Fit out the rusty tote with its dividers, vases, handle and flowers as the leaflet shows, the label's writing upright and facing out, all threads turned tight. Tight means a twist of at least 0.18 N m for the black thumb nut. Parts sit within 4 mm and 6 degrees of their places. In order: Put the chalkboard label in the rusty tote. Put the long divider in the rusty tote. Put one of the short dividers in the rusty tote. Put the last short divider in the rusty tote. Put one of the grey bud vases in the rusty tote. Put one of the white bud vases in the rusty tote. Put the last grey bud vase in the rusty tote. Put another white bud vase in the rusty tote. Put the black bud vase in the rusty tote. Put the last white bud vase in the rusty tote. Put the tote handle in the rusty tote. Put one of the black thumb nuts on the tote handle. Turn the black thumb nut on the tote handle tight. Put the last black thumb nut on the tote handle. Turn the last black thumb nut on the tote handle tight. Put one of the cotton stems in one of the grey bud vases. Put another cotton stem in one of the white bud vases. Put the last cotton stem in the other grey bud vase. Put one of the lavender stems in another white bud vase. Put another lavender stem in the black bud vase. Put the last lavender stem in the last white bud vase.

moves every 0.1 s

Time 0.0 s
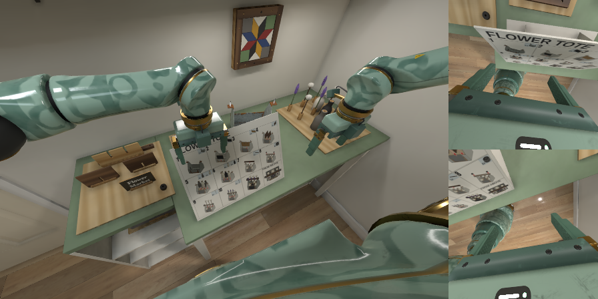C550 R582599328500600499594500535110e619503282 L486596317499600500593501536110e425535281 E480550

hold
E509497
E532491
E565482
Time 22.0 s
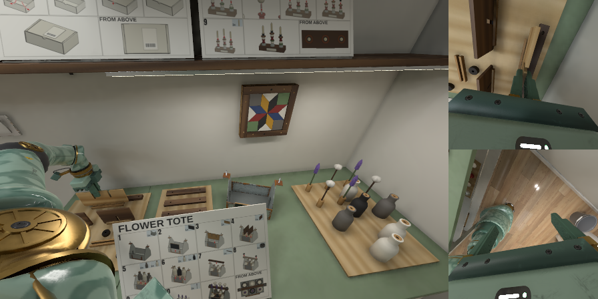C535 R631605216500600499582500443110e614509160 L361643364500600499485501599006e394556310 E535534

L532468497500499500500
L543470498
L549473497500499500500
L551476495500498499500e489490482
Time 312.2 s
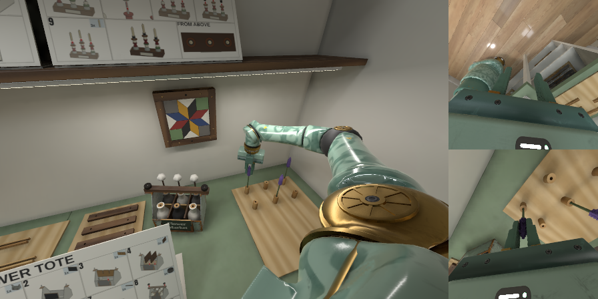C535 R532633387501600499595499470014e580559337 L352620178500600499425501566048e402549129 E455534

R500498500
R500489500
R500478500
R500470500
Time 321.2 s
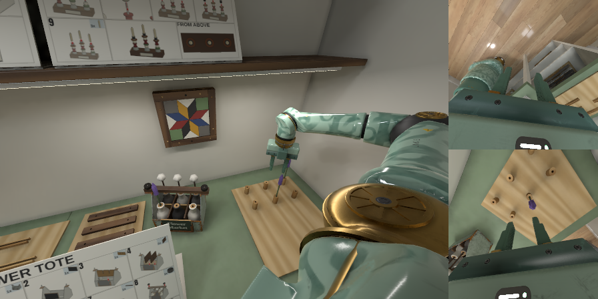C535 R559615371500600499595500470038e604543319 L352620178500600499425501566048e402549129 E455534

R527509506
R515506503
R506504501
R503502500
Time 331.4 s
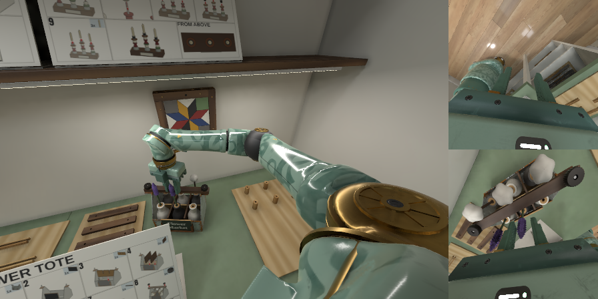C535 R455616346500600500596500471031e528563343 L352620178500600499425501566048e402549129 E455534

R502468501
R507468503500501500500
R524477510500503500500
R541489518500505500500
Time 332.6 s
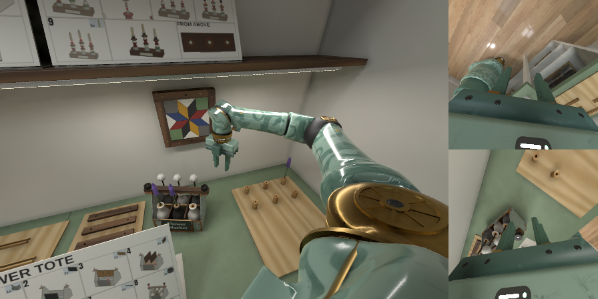C535 R502606367499600500588501453035e571555342 L352620178500600499425501566048e402549129 E455534

R550506521500506499500
R550506522500506500500
R550506522500506500500
R550506522500506499500
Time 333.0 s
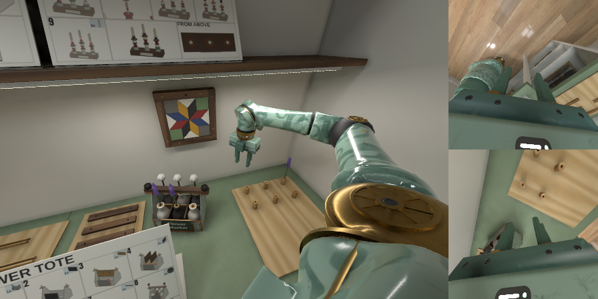C535 R524609376499600500584501445039e584552336 L352620178500600499425501566048e402549129 E455534

R550506521500506499500
R550506521500506500500
R550506521500506500500
R550506522501506500500
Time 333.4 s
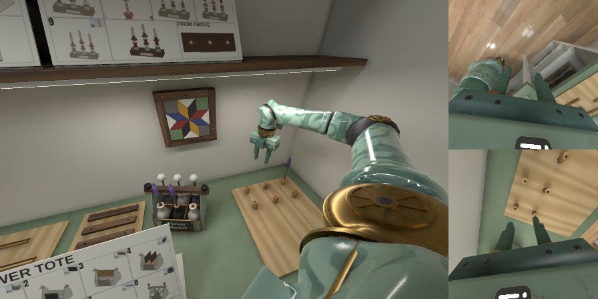C535 R545612386499600499578500438039e592550331 L352620178500600499425501566048e402549129 E455534

R550507522501506500500
R550507521500506499500
R550507521500506499500
R548507521500506500500
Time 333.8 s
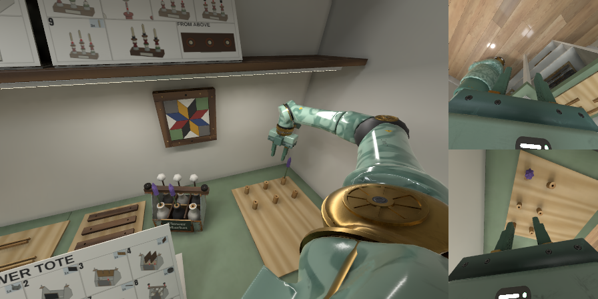C535 R567615395499600499573500431039e594549329 L352620178500600499425501566048e402549129 E455534

R544507518500505500500
R536506515501504499500
R524503510501503499500
R513501506
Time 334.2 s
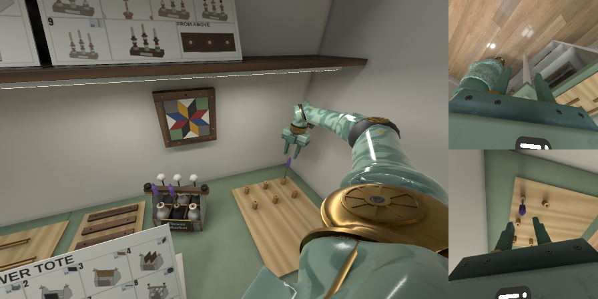C535 R581617401499600500568500427039e591551331 L352620178500600499425501566048e402549129 E455534

R506501503500501500500
R502501502
R501500501
hold
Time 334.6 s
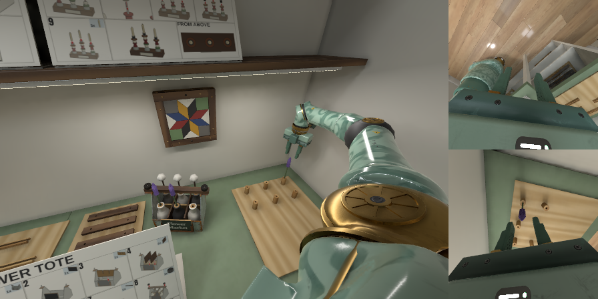C535 R584618403499600500567500426039e590552332 L352620178500600499425501566048e402549129 E455534

hold
R500501500
R500511501500500499500
R500522502500500498500
R500527502
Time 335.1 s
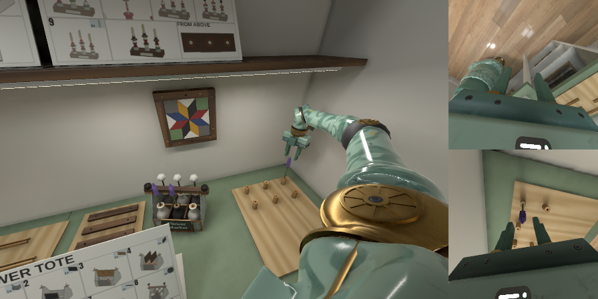C535 R584623403500600499567499426039e588553333 L352620178500600499425501566048e402549129 E455534

R500526501
R500520500
R500512499
R500507500
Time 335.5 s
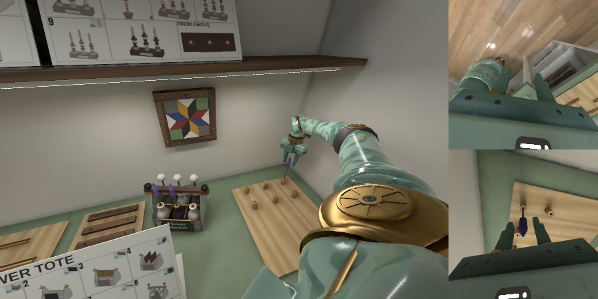C535 R584631404501600500567499426039e586557334 L352620178500600499425501566048e402549129 E455534

hold
R500501500
hold
R500499500500500500472
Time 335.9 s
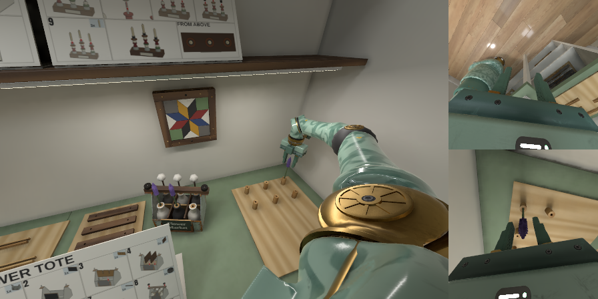C535 R584633404501600500567499426039e585557334 L352620178500600499425501566048e402549129 E455534

hold
hold
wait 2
R501500500500500500495
hold
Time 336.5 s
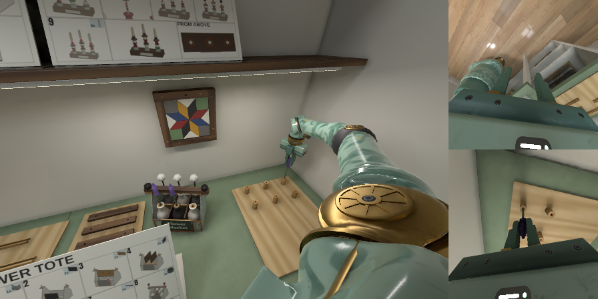C535 R584632404501600499567499426014e585557334 L352620178500600499425501566048e402549129 E455534

hold
hold
R500489499
R500478499
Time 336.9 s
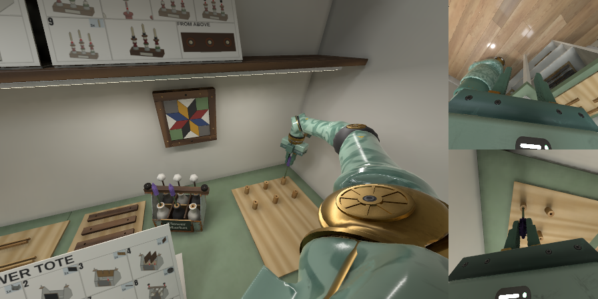C535 R584629404501600500567499426014e586557334 L352620178500600499425501566048e402549129 E455534

R500469499
R499466498
R492467490500499500500
R483470479500498500500
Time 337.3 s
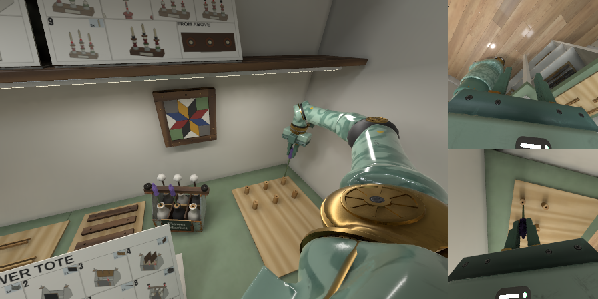C535 R583617402501600500568499426014e591551331 L352620178500600499425501566048e402549129 E455534

R474477468500498500500
R468484462499497500500
R465489460499497501500e519490482
R464491460499497501500
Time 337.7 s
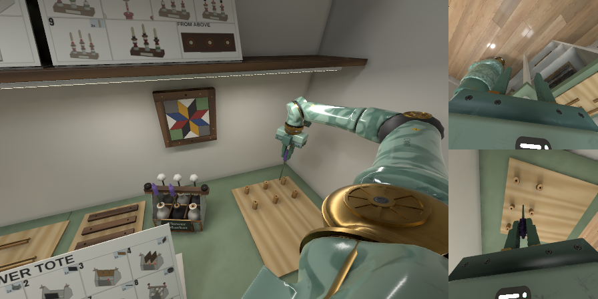C535 R568609385501600501571500429014e601544323 L352620178500600499425501566048e402549129 E455534

R463492460499497501500
R463492460499497501500
R462492460499497501500
R461493461499497500500
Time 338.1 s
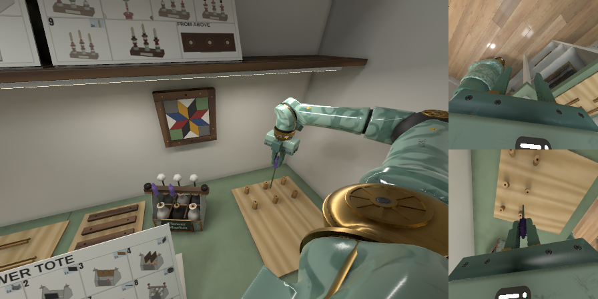C535 R552605368501600501574500433014e604542319 L352620178500600499425501566048e402549129 E455534

R460494462499497500500
R459494463499497501500
R458494464499497501500
R457493465499497501500
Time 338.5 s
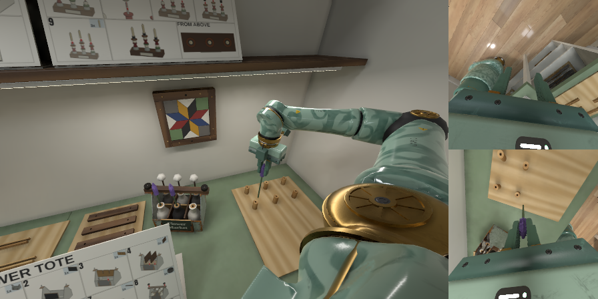C535 R535602353501600501577500436014e602543322 L352620178500600499425501566048e402549129 E455534

R456494467499497501500
R455494468499497500500
R454494470499497500500
R453494473499497501500e458512528
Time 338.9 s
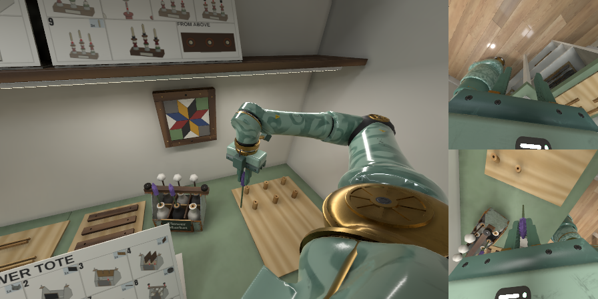C535 R516600339501600501579500439014e590550332 L352620178500600499425501566048e402549129 E455534

R451494477499497501500e452510527
R449493482500497501500
R448495488499497500500
R448495497500497500500
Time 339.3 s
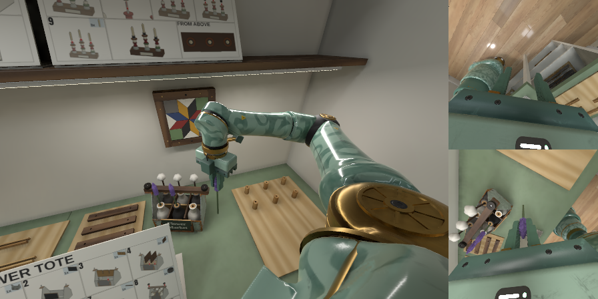C535 R494597333502600500582499443014e567553343 L352620178500600499425501566048e402549129 E455534

R450495510500497501500
R454496521500497501500
R463498526500497501500
R473499526501497501500
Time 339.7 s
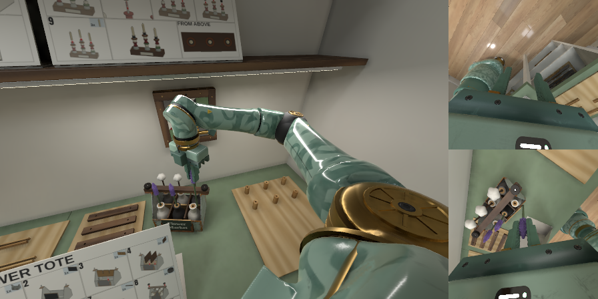C535 R476596341502600500584499446014e548553346 L352620178500600499425501566048e402549129 E455534

R484499519
R492499512
R497500506
R499500503
